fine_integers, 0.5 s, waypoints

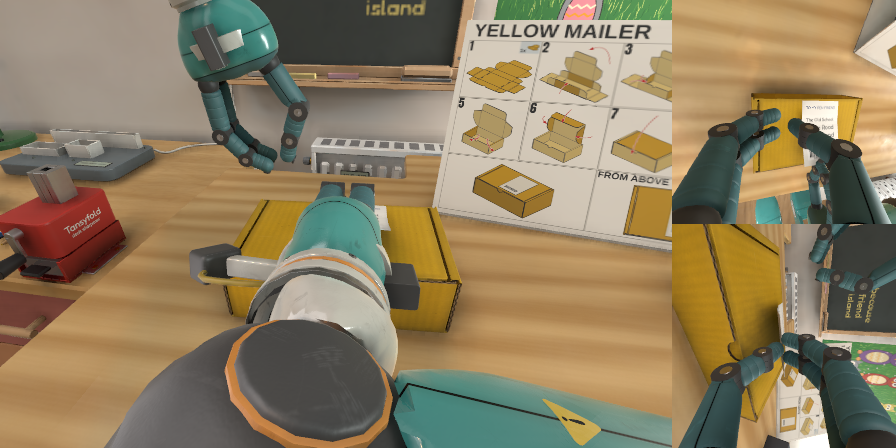R 449 -11 105, 95 -11 -31, 30 -4 95, 0, tips 0 -9 145, 12 5 146, -12 5 147. L 552 69 140, 11 -28 -95, -10 -96 27, 7, tips 0 13 145, 12 -12 146, -12 -11 146. Base. Head 0 32. Camera 196 0 267, 85 0 -53, 0 -100 0
44859,-1149,10543,15012,13339,9724,0,0,-883,14517,1152,532,14648,-1151,549,14663,55201,6850,13986,28516,-1171,1804,725,0,1288,14542,1151,-1152,14624,-1152,-1142,14649,0,0,0,9,5587

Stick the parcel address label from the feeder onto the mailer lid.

44867,-1167,10554,15015,13333,9722,0,0,-532,14373,1152,238,14527,-1152,248,14536,55489,2315,13207,28516,-1171,1805,805,0,1345,14555,1151,-1176,14644,-1151,-1178,14662,-4,-2,-1,13,5583
